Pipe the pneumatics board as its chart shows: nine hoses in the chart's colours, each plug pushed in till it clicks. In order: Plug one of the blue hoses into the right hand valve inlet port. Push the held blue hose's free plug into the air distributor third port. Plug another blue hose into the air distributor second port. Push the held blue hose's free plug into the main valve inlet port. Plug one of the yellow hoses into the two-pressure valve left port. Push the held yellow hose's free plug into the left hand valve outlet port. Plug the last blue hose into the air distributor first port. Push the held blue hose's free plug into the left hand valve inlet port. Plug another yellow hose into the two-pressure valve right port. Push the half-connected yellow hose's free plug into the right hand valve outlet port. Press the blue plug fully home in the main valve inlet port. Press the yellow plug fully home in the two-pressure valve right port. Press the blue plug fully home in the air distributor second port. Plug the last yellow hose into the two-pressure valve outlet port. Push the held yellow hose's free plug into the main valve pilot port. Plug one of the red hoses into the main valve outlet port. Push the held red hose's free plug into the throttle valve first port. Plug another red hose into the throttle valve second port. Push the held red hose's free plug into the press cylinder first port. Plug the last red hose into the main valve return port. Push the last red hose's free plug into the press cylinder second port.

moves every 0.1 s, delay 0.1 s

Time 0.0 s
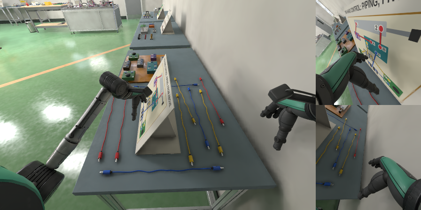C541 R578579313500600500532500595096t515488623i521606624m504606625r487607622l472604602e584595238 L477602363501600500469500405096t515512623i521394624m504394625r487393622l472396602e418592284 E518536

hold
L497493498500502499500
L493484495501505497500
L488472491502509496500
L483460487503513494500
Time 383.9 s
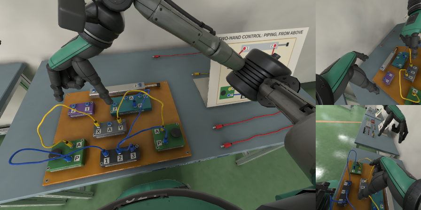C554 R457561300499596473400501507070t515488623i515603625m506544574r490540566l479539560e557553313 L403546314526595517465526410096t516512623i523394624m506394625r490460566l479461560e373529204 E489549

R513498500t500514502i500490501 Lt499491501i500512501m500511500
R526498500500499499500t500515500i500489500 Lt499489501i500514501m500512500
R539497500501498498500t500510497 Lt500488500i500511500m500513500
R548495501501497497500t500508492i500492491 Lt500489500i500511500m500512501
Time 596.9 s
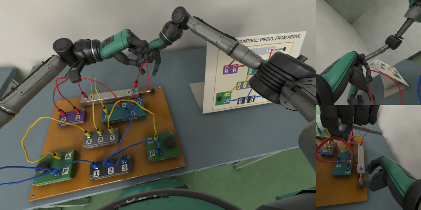C554 R490595361496595469402502519030t515525625i524569625m506569625r490540566l478539559e571553311 L494564342581557511443582492000t517462607i519449608m506455563r490457556l478458551e400570266 E489549

hold
hold
hold
hold
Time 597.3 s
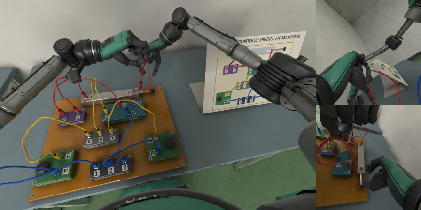C554 R490595361496595469402502519030t515525625i524569625m506569625r490540566l478539559e571553311 L494564342581557511443582492000t517462607i519449608m506455563r490457556l478458551e400570266 E489549

hold
hold
hold
hold
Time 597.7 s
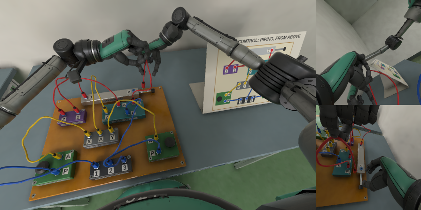C554 R490595361496595469402502519030t515525625i524569625m506569625r490540566l478539559e571553311 L494564342581557511443582492000t517462607i519449608m506455563r490457556l478458551e400570266 E489549

hold
hold
hold
hold
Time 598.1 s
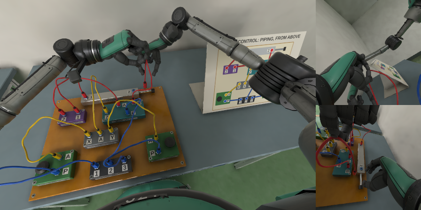C554 R490595361496595469402502519030t515525625i524569625m506569625r490540566l478539559e571553311 L494564342581557511443582492000t517462607i519449608m506455563r490457556l478458551e400570266 E489549

hold
hold
hold
hold
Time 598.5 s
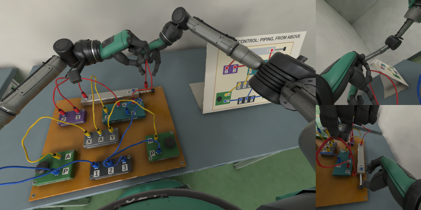C554 R490595361496595469402502519030t515525625i524569625m506569625r490540566l478539559e571553311 L494564342581557511443582491000t517462607i519449608m506455563r490457556l478458551e400570266 E489549

hold
hold
hold
hold
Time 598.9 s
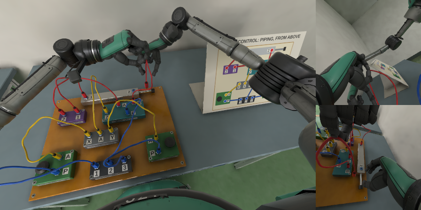C554 R490595361496595469402502519030t515525625i524569625m506569625r490540566l478539559e571553311 L494564342581557511443582491000t517462607i519449608m506455563r490457556l478458551e400570266 E489549

R500500498e502497501
R498502492500499500500
R496505486500498500500
R496509480500498500500
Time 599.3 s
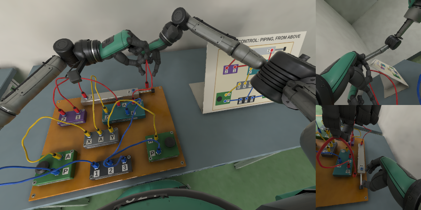C554 R490595360496595469402502518030t515525625i524569625m506569625r490540566l478539559e572553310 L494564342581557511443582491000t517462607i519449608m506455563r490457556l478458551e400570266 E489549

R496509479500498501500
R497507482
R498504488500500500500
R499503494
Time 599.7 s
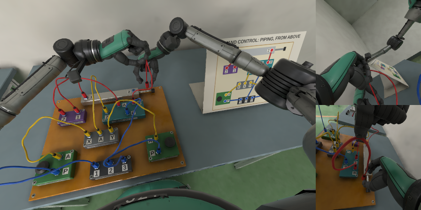C554 R488599352496595469401501516030t515525625i524569625m506569625r490540566l478539559e576556308 L494564342581557511443582492000t517462607i519449608m506455563r490457556l478458551e400570266 E489549

hold
hold
hold
R502499499t500507499i500495500m500496500
R504500499
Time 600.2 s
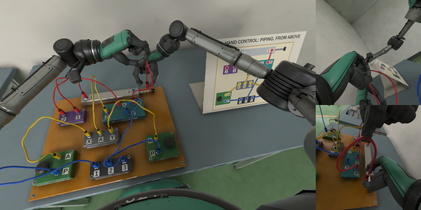C554 R488600350496595469401501516030t515525625i524569625m506569625r490540566l478539559e577556308 L494564342581557511443582491000t517462607i519449608m506455563r490457556l478458551e400570266 E489549

R504500499i500495500m500495500
Rt500504500i500495500m500495500
Ri500495500m500495500
Rt500503500i500495500m500495500
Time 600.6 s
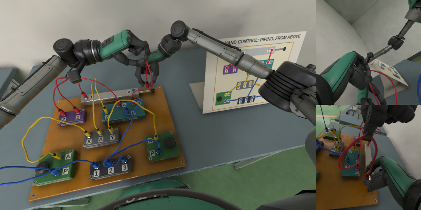C554 R489600350496595469401501516017t515532624i524563626m506563625r490540566l478539559e578556307 L494564342581557511443582492000t517462607i519449608m506455563r490457556l478458551e400570266 E489549

Rt500504500i500494500m500495500
Rt500504500i500494500m500495500
Rt500499500i500494500m500499500
Rt500504499i500498499m500498499
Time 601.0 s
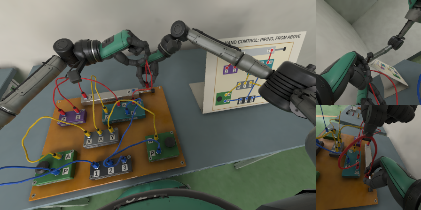C554 R489600350496595469401501516009t515534625i524557626m506558626r490540566l478539559e578556307 L494564342581557511443582491000t517462607i519449608m506455563r490457556l478458551e400570266 E489549

Rt501511497i499496498m500496498r500500498l501500499
Rt502515495m500495497r500500497l501500497
Rt502513496i499496498
Ri499494498m499493497r500500497l501500497
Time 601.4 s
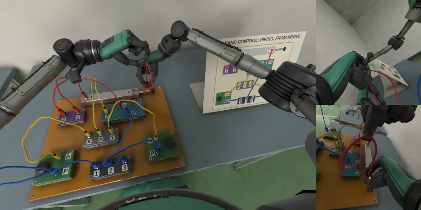C554 R489600350496595469401501516007t515535624i524556626m507558625r490540564l479539558e578556307 L494564342581557511443582491000t517462607i519449608m506455563r490457556l478458551e400570266 E489549

Rr500500497l501500498
R499500500l500500498 L499500501
R493500503500501501500i498494498r500500497l500500498 L493500506500499502500
R485501506500503502500 L485501513500498504500
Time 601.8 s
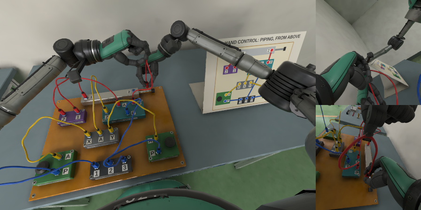C554 R489600350496595469401501516006t515536624i524555625m506558625r490540561l479539555e577556307 L494564343581557511443582491000t517462607i519449608m506455563r490457556l478458551e400570266 E489549

R475502510500506504500r500501497l500501498 L473502520500498504500
R467503513500509506500 L464504523499497504500e496489505
R470508512500508505500t501512496l500501498 L467509522499497504500e497490505
R478513509500506504500t501514495i499493497m500492496r500501499l500501499 L476514518499498504500e501494506
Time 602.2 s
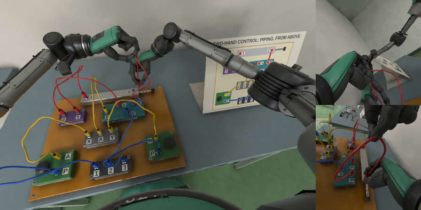C554 R479601354488594469403496524006t515536624i524556625m506558625r490541558l479540552e570558309 L483565351577562514439578489000t517462607i519449608m506455563r490457556l478458551e399566268 E489549

R489515505500504502500t502516495i498492497m500491496l500501499 L488515514499498504500
R497512501501502501500t502517494i498492497r499501499l500501499 L496513511500497505500
R500507500t502511496i499495498m499493497r499501499 L500508506
hold
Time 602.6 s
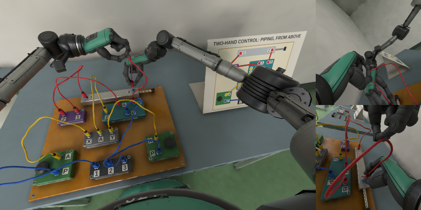C554 R473606356483594470405492530005t515536624i524555625m507558625r490542557l478541551e566561309 L476572357573567516435575486000t517462607i519449608m506455563r490457556l478458551e400564270 E489549

Rr500501499
hold
hold
R501501499504500500500 L501503500
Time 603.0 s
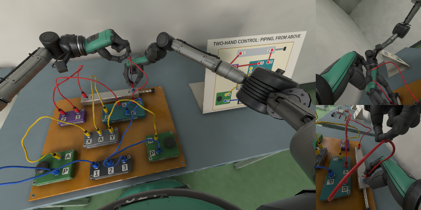C554 R473607356483594470405492530006t515536624i524555625m506558625r490543556l478542551e566561309 L476572358572567516434574486000t517462607i519449608m506455563r490457556l478458551e400564271 E489549

R502503499507500500500e510498498 L501507500
R502503499506500500500 L500508500
R500502500 L500508500
R500505499 L500509500
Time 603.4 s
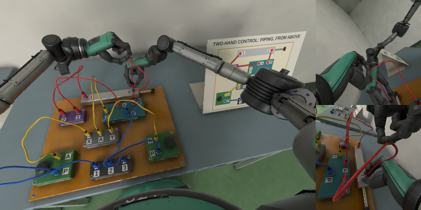C554 R473608357483596477405490529006t515536624i524555625m506558625r490543556l478542551e569561308 L476575358572567516434574486000t517462607i519449608m506455563r490457556l478458551e401565270 E489549

R500505500 L500510500
R500503500 L500506500
R500501500
hold
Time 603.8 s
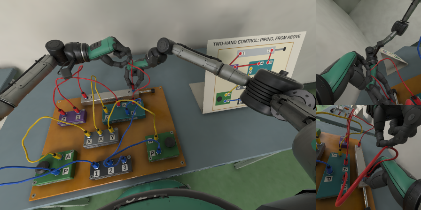C554 R473610357482596477405489529005t516536624i524555625m506557625r490543556l478542551e568562308 L476579358572567516434574486000t517462607i519449608m506455563r490457556l478458551e402567270 E489549

L500500500
hold
hold
R500503500
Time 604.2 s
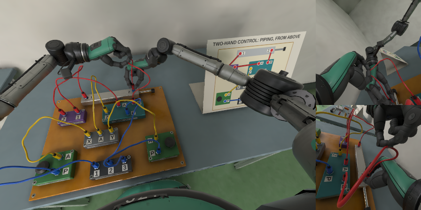C554 R473610357482596478405489529005t516536624i524555625m506557625r490543556l478542551e568562308 L476579358572567516434574486000t517462607i519449608m506455563r490457556l478458551e402567270 E489549

R500507499
R501510499t500512496i498494498m500493497
R501512500t500514496i498493498m500492497
R501513500t500515495i498492497m500491496
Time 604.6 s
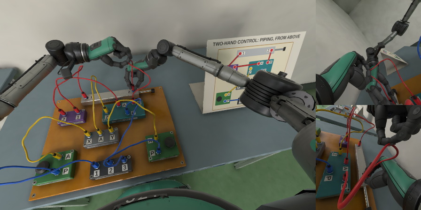C554 R473612357482596478405489529005t516536624i524555625m506557625r490543556l478542551e568563308 L476579358572567516434574486000t517462607i519449608m506455563r490457556l478458551e402567270 E489549

R501513499t500516495
hold
R501509500
hold
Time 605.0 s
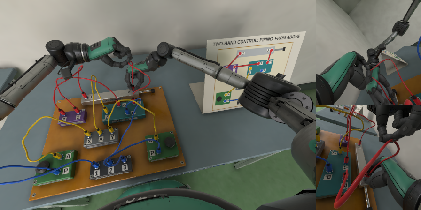C554 R473613357482596478405489529004t516537624i524555625m506557625r490543556l478542551e568564308 L476579358572567516434574486000t517462607i519449608m506455563r490457556l478458551e402567271 E489549

hold
R501504500
R501500500
R500499500
R500498500
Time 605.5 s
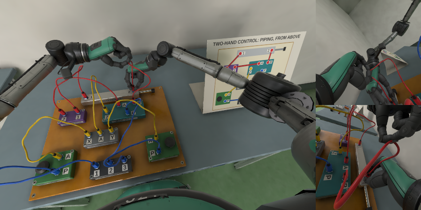C554 R473613356483596478405489529004t516537624i524555625m506557625r490543556l478542551e568563307 L476579358572567516434574486000t517462607i519449608m506455563r490457556l478458551e402567270 E489549

hold
Rt499510496i498495498m499493497
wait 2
R501499500t499506498i500497499m500497498 L500501499t501495497i501504497m500500501r500500501
R501500500t500501500i501500500m501500500 Lt500504499i499493499m500500502r500502503l500501501
Rt500499500i500501500m501501500 L500501500t499513500i498483500m500500506r500501505l501502506
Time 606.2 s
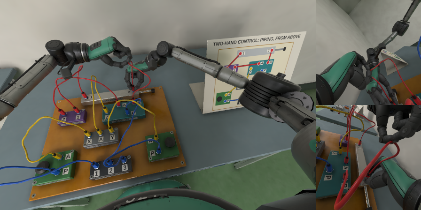C554 R473613356483596478405490529005t516536624i523555625m506558625r490543556l478542551e568563307 L476579358572567516434574486000t517462607i519449608m506455563r490457556l478458551e402567270 E489549

Rt500499500i500502500m500501500 Lt499518500i497479500m500501506r500502505l500502505
Rt500498500i500502500m500502500 L501500500t499514501i498484500m500501505r500501504
Rt500497500i500502500m500503500 Lt500509502m500500505r500500502l500500502
Rt500491500i500509500m500509500r500499504l500499503 Lt500503500m500501505r500500502
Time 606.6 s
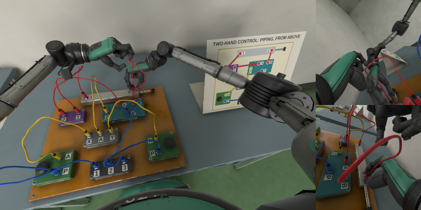C554 R473613356482596478405489529010t516534624i524558625m506560625r490543556l478542551e568563307 L476579358572567516434574486020t517477606i517429608m506456569r490459562l478461556e402567270 E489549

Rt499491500i500510500 Lr500500502l501500502
R500500500r500498507l501498506 Lr500500502
Rl501499503 Lr500500502l500500502
Rr500500504l500500502
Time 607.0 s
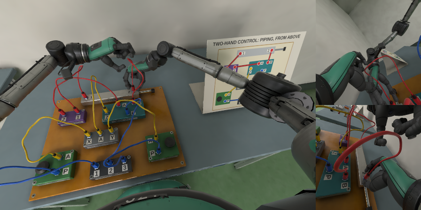C554 R473613356483596478405489529027t515526624i524567625m506568625r490541560l478540554e568563307 L476579358572567516434574486023t517480606i516426607m506457574r490459564l479461558e402567270 E489549

Rr500500502l500500502 Lr500501501l500500501
R500498500t500499500i500502500m500501500r500500502 L499497499t500495500i500504500
R501493502 L495492499t501490500i501510500
R503485506r500500502l500500502 L492484498t500495500i500501500
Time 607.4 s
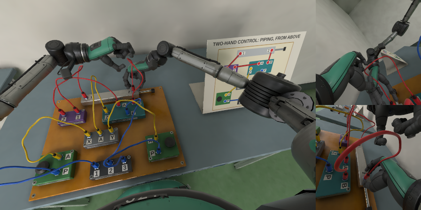C554 R473613357483596478405490529030t515524624i524569625m506569625r490541565l478540558e568563307 L476578358572567516434574486020t517478606i517428607m506457574r490460566l478461560e402567270 E489549

R507478512 L491474497t500498499i500502499m500500499r500500499l501500499
R512472518l501500501 L491466497t500502500i500503500m500499500r500500501l501500500e488485500
R518467523 L493462497499499500500t501500500e487482500
R523464523 L489466493497496501500t500498501i500504501m500500501r500500501
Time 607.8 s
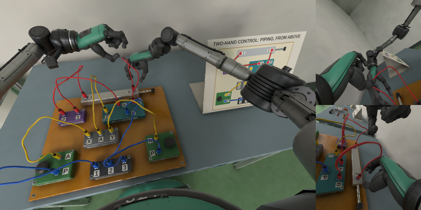C554 R477602363483596478405490529031t515524624i524570625m506570625r490541566l479540559e568559309 L472566357572567516434574485014t517474606i517433607m506457574r490460566l479461559e398563269 E489549

R525459516 L478475484495492503500t500496500i500503500
R524456507e515479503 L468484477493488505500t500496500
R524454501500501500500 L462488473492486506500t500497500
R527456496501503500500 L460490471491486506500t500500499i500502499m500500499r500500499
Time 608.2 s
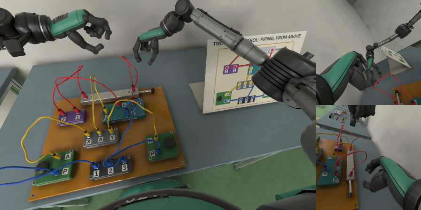C554 R488584369483596478405490530031t515524624i524570625m506570625r490541566l479540559e572551311 L461557350565573520433568470009t517470607i518437608m506457575r490460566l479461560e387556261 E489549

R531463487501506501500 L461490472491486505500t500501500i500501500m500499500e473473454
R536469479502509502500 L461491473491486506500
R538473474503511502500 L461491472491486506500t500498499i500503499m500500499r500500499l500500499
R539475471503512502500 L461491472491485506500t500499500i500500501m499500500r499500500l499500500
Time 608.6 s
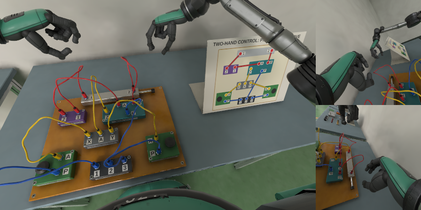C554 R502569363479596484409487540031t515524624i524570625m506570625r490541566l479540559e588546306 L442553338553581523437557447009t517471606i518437608m507456574r490460566l479461560e375545240 E489549

R538475470503512502500 L460490473491485506500t500498499i500502499
R538475470503513502500 L460490473490486506500t500499501i500499501m500500501r500500501l500500501
R538475470503513502500 L460491473490486506500i500499500
R538475470503512502500 L461491473491486506500
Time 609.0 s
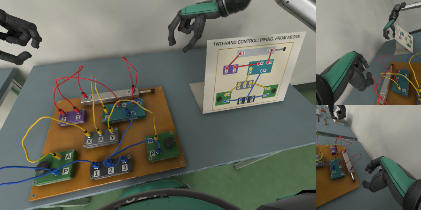C554 R519558351474596494419481556031t515524624i524570625m506570625r490541566l479540559e609541289 L424550327541589522447543426006t517469606i518438608m506456574r490460566l478461560e371533221 E489549

R538475471503512502500 L461491473491486506500
R535477473502512502500 L463492476491486506500e506487471
R528481479502509502500 L471494481493489505500e506491479
R518488487501506501500 L481496488495493503500
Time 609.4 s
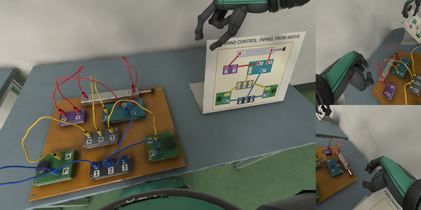C554 R534548339471596504431476568031t515524624i524570625m506570625r490541566l479540559e622530266 L407546316528594519462529412006t517468607i518437608m506456574r490460566l479461560e373525206 E489549

R508495495 L491499495
hold
hold
hold
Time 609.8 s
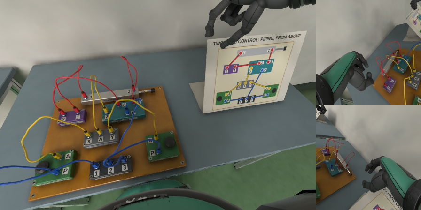C554 R537545337470595506434475571031t515524624i524570625m506570625r490541566l479540559e624525257 L403545313526595517465525410006t517468607i518437608m506456574r490460566l479461560e374522202 E489549

hold
hold
hold
L501500500
hold
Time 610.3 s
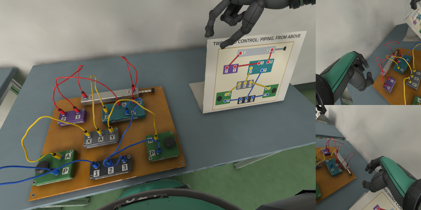C554 R537545337470595506434475571031t515524624i524570625m506570625r490541566l479540559e624526258 L403545313526595517465525410006t517468607i518437608m506456574r490460566l479461560e374522202 E489549

hold
hold
hold
hold
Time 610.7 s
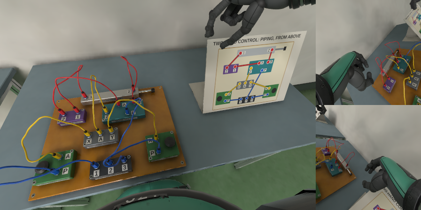C554 R537545337470595506434475571031t515524624i524570625m506570625r490541566l479540559e624526258 L404545313526595516465525410006t517468607i518437608m506456574r490460566l479461560e374522202 E489549

hold
hold
hold
hold
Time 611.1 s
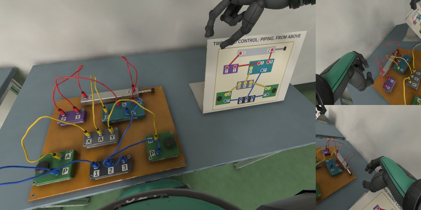C554 R537545337470595506434475571031t515524624i524570625m506570625r490541566l479540559e624526258 L404545313526595516465525410006t517468607i518437608m506456574r490460566l479461560e374522202 E489549

done
